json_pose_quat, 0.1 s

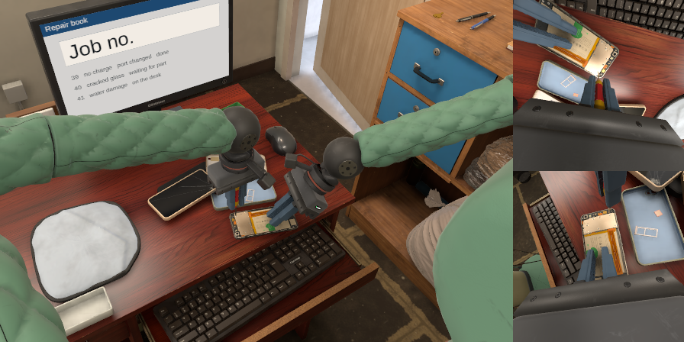R 607 -194 21, 19 65 -74, 96 -29 0, 13. L 664 -125 58, 1 0 -100, 0 100 0, 13. Base. Camera 95 211 824, 58 -40 -71, -53 -85 4
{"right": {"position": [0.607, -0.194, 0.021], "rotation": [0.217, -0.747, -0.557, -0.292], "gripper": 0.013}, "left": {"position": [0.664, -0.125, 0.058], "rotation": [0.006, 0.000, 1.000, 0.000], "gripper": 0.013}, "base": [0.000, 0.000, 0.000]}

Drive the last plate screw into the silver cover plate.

{"right": {"position": [0.606, -0.194, 0.015], "rotation": [0.215, -0.749, -0.558, -0.286]}, "left": {"position": [0.664, -0.126, 0.057], "rotation": [0.006, -0.242, 0.970, 0.002], "gripper": 0.000}}
